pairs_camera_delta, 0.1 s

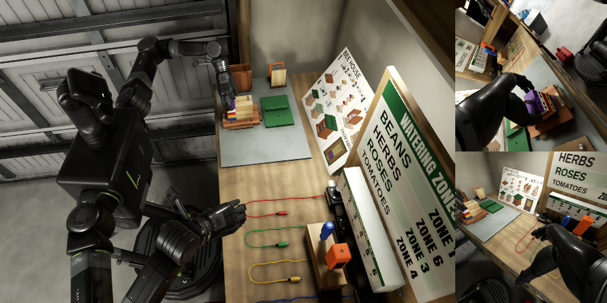R -24 166 817, -8 12 99, 94 -32 11, 96, tips 15 -12 123, 21 106 124, 4 106 125, -13 107 122, -28 104 102. L 5 -211 1247, 28 55 79, -7 -81 59, 58, tips 15 -10 125, 24 -83 126, 6 -83 126, -10 -43 56, -22 -42 51. Base. Camera 1015, -9 -57 -81

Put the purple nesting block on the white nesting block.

R: position x=+0 y=+0 z=+0 thumb thumb_x=+0 thumb_y=+0 thumb_z=+0 | L: position x=+0 y=+0 z=+0 grip=+13 thumb thumb_x=+0 thumb_y=+6 thumb_z=+0 index index_x=+0 index_y=-6 index_z=+0 middle middle_x=+0 middle_y=-7 middle_z=+0 ring ring_x=+0 ring_y=+2 ring_z=+6 little little_x=+1 little_y=+2 little_z=+5 | base forward=+0 left=+0 turn_left=+0.0
